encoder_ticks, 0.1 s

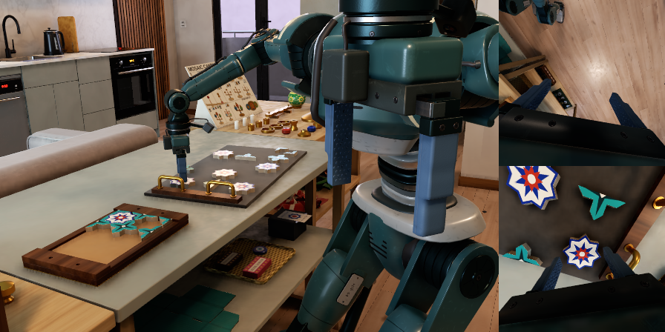R joints 79 100 -105 99 88 -64 9, 282 -564 44, 0 -1 -100, 17 99 -1, 78. L joints 2 109 12 100 111 -100 13, 358 472 339, 0 0 -100, 0 100 0, 110. Torso joints 390. Base. Camera 589 792 479, -34 -89 -29, -93 36 -3
2942,3185,852,3170,3044,1322,2146,78,2066,3285,2187,3182,3312,913,2198,110,390,0,0,2048

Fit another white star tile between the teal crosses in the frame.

2932,3174,838,3155,3056,1347,2143,78,2066,3285,2186,3182,3312,913,2198,110,390,0,0,2048
